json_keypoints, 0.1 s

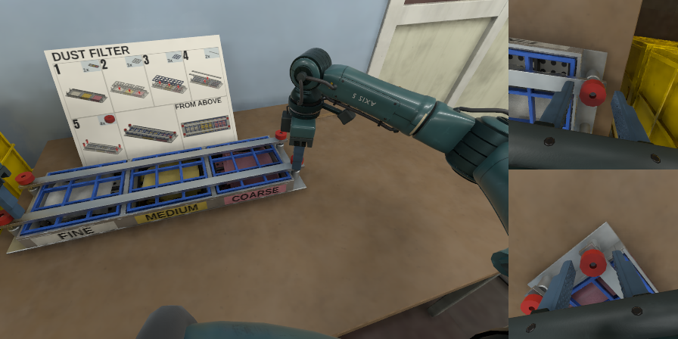R 513 -257 75, 0 0 -100, -89 45 0, 48. L 525 353 76, 0 -1 -100, 10 99 -1, 48. Base. Head -17 43. Camera 109 -24 457, 70 -22 -68, -29 -96 0
{"right": {"points": [512.9, -257.1, 194.8, 543.0, -272.7, 74.8, 482.5, -241.8, 74.8]}, "left": {"points": [525.8, 353.7, 195.7, 528.7, 386.8, 75.5, 521.9, 319.2, 75.9]}, "base": [0.0, 0.0, 0.000], "head": [-0.299, 0.749]}

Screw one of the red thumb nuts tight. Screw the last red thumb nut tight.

{"right": {"points": [512.8, -257.2, 216.8, 542.9, -272.7, 96.8, 482.5, -241.9, 96.8]}, "left": {"points": [525.7, 353.6, 218.7, 528.7, 386.8, 98.5, 521.9, 319.2, 98.9]}, "base": [0.0, -0.2, 0.000]}
